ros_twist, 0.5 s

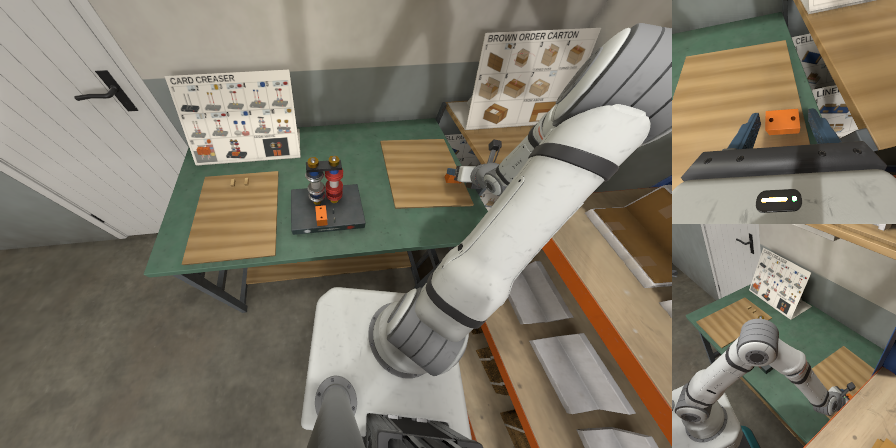R 612 -236 65, 76 4 -64, 5 -100 0, 69. Base. Camera -8 156 646, 53 5 -85, 9 -100 0

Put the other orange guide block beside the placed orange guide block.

twist: {linear: {x: 0.002, y: 0.007, z: -0.056}, angular: {x: -0.02, y: 0.00, z: -0.02}}
gripper: {position: 0.069}
cmd_vel: {linear: {x: 0.000, y: 0.000}, angular: {z: 0.000}}
